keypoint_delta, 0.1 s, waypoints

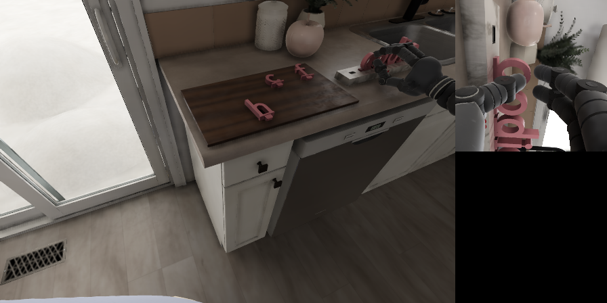R 501 316 707, -40 -2 92, -4 -100 -4, 9, tips 0 -18 176, 15 13 178, -15 13 178. Base. Head 22 47. Camera 400, 0 73 68, 100 1 0

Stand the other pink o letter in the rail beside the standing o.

R500478481510555496483504498t500483500i500520499m500519500 B500500501 E497500
